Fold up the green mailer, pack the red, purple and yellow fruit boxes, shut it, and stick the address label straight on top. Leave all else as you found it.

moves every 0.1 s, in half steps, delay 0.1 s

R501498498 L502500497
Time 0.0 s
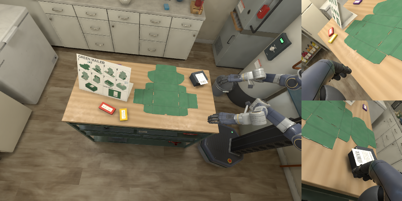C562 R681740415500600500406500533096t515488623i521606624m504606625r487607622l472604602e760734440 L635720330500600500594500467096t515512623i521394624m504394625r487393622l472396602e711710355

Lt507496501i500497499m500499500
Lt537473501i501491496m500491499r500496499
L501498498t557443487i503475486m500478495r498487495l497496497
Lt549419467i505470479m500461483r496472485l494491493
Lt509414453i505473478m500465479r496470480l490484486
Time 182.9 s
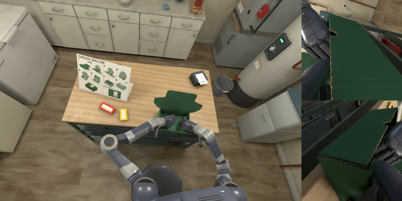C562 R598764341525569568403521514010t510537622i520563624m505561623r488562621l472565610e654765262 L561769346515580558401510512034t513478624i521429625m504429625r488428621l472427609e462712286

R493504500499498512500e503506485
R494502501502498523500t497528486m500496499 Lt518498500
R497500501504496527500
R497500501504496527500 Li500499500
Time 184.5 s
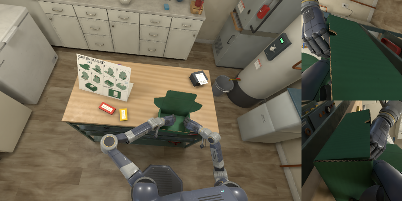C562 R598765341500571571402486514003t506540621i521557623m505559625r488562621l472564610e650774248 L560769347515580558401509512034t513477624i521429625m504429625r488428621l472427609e462711286

R492494502502498501500t502526487i500495498m499493497 Lt518499500
R493496503502498494500t501521491i500498499m499495498r500496499l501497499
R493500503500496486500t501518493i500499500m500496498r501497499
R495504504501496481500t502515494i500501500
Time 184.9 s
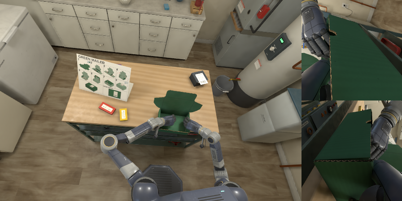C562 R598765341502571571401490514004t506540621i521558623m504559625r487561621l472563609e651774249 L560769347515580558401509512034t513478624i521429625m504429625r488428621l472427609e462711286

R494506506499498483500t502513495i500501500l501499500
R496510507498498489500t502512496m500496499r500499500 Li501500500
R496516507t502511497m500497499l499501500
R497520508t503510497
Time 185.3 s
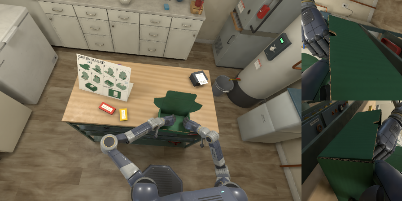C562 R598765341509570570401500512005t506539622i521560624m505559625r488560621l473562609e653771253 L560769347515580558401509512034t513478624i521429625m504429625r488428621l472427609e462711286

R499522509i500500501
R499526512t510510497i499498499m499498499 Lt518499499
R499528512
R501532513i500498499
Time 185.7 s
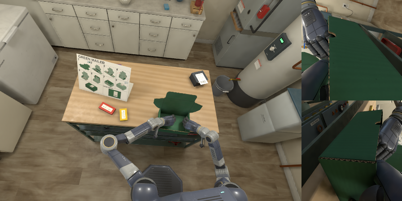C562 R598766342509571570401500512006t507538622i521559624m504559624r488560621l472562609e653771253 L560769347515580559401510513034t513477624i521429625m504429625r488428621l472427609e462712286

R501534513t508511497
hold
Rt507511497
hold
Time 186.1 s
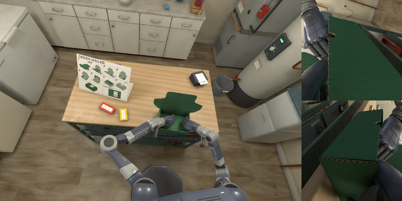C562 R598767342509572569401500512006t510538623i521559623m504559624r488560621l472562609e653771253 L560769347516580559401510513034t513478624i521429625m504429625r488428621l472427609e462713286

hold
R501520510t507520493i499495499m501496499r500499500 L499522494
R499508509t509531485i499488495m501493497r500497499l500499500 L499516497
R497500512506496499500t509531484 L499512502t518499500
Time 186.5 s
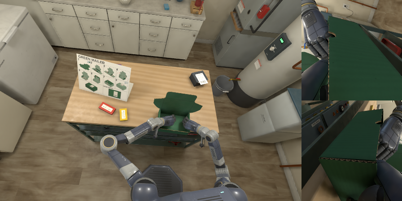C562 R598766342509572568401501512005t510539623i521558624m504558624r488560621l472562609e653771253 L560769347516580558401510513034t513477624i521428625m504429625r488428621l472427609e462713286

R496492521t509532484i500487495m500491497r500497499 L500510507i500501500
R495492533504496501500l501499500 L501512520496496499500t516498500
R495492543505494503500t507531484m500491496 L501514534i499500500
R498492547505494503500t507532483l500499500 L501516542497496498500t511497500e518530512
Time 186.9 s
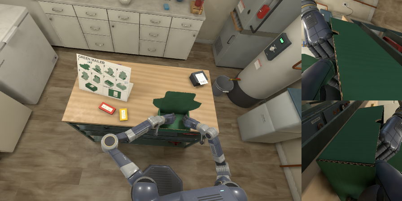C562 R598766347508572569401502510004t511539623i521557623m504558625r488559621l473561609e654769257 L560768350514581557401509511034t520478624i521429625m504429625r488428621l472427609e462712287

R498494547503496502500e508476532 L501520542497496498500t508497500e518528512
R496496545502496501500 L501522542498496496500t506498500e518530512
R497496544501496503500 L502522540t504499501
R497494541502496504500 L502522540499498497500t503499501
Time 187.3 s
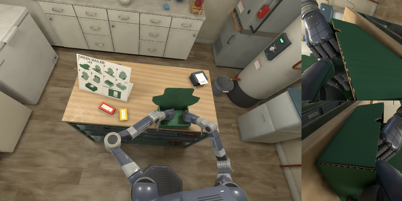C562 R598766357506571570400502507004t511539623i521557623m504558624r488560621l472561609e655763264 L560768359512581557401509508033t523477624i521429625m504429625r488428621l472427609e466714290

R497494537503496502500 L502522537499498497500t502499501
R496494521 L501522524t501499500
R496494507 Lt500499500
R496494499 L501518503499500497500t500499500
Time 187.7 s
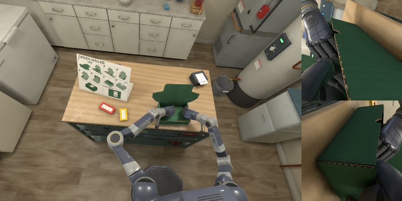C562 R599766364504571570400501505004t511539623i522557624m504558624r488560621l472561609e655760269 L561768365511581557401509506033t518477625i521429625m504429625r488428621l472427609e469716292

hold
Lt502500500
Rt506525488i499491496m500493497l500499500 Lt503504501i500496500m500496500r500497500l500496500
R496494499t502509497i500497499m500498499r500499500 L497506501499498497500t503514500i500488500m500488500r500488500l500488500
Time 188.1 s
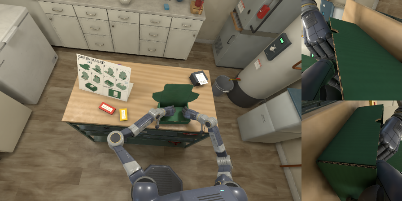C562 R599766364504571570400501505004t511539623i521557623m504558624r488560621l472561609e655760269 L561769365511581557401510506033t515476624i521429625m504429625r488428621l472426609e470717292

R497490498t500499500i500501500m500501500r500501500l500501500 L496496502t504518500i500488500m500488500r500488500l501490500
R498484499t500498500i500502500m500502500r500502500l500503500 L496478502498498499500t504519500
R502476497t500497500i500503500m500503500r500504500l500503500 L497460498t504515499l500497500e499470502
R501458491t500497500i500504500m500504500r500505500l500505500 L497446493503498499500t499503500e496462499
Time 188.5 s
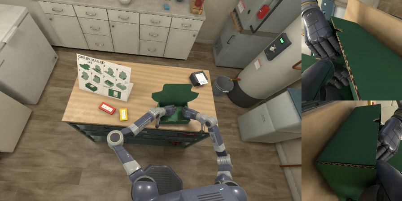C562 R598764364504571571400501505009t511536623i522559624m504560625r488561621l472562609e655760269 L561766366511582557401510504063t518494625i521417625m504416625r488416621l473416609e469715292

R503440485t502486500i500513501m500511500r500510500l500510500e506488509 L495438489506498502500t497496500e490460493
R503426473t503479501i500522502m500518501r500513500l500516500e515468517 L484428477514500507500t497494500e481440482
R504418462t503473501i500528502m500523501r500519501l499521501 L471422464521500512500e472420469
R514418447i499518500m500518500l501516500 L458426455521498512500t499498500
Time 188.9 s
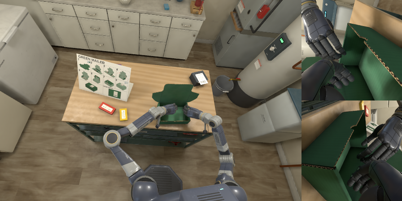C562 R599750360504570571400500505042t513519624i522577626m504575625r488574621l472576609e657755272 L558751363508577563400506504061t516492624i521416625m504416625r488416621l472413610e466704290

R522424435t502489500i499507499r500512500 L447434453516498508500e452468446
R529432428l501504499 L433444453509500504500e437524439
R532442430t501499500 L417452454e434536429
R523464455 L411458453
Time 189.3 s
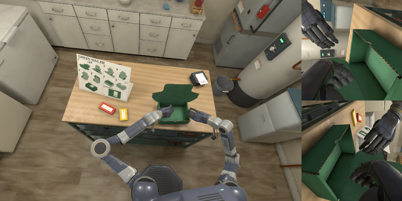C562 R604734346503570571400500505070t515504624i521589625m504589625r488589622l473589609e663750271 L545737353503570571400501504060t515491624i521416625m504416625r488416621l472413610e455696278

Rr500501500 L417462454
R501500498 L450476471
L484492492
L500500500499500502500
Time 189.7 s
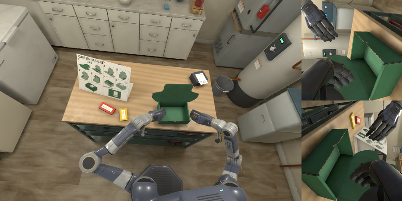C562 R606731342503570571400500505070t515504624i521589625m504590625r488590622l473591608e666748270 L531731345503570571400501504060t515491624i521416625m504416625r488416621l472413610e445701262

L503500499
hold
hold
R501496496
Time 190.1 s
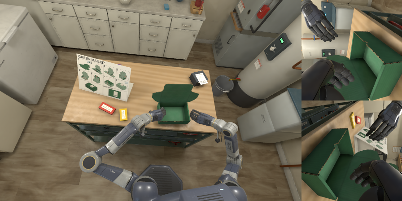C562 R606731343503571571400500505070t515504624i521589625m504590625r488590622l473591608e666748270 L531731345503571571400500504060t515491624i521416625m504416625r488416621l472413610e445700263

R500496493
L501498498
hold
R501498498
hold
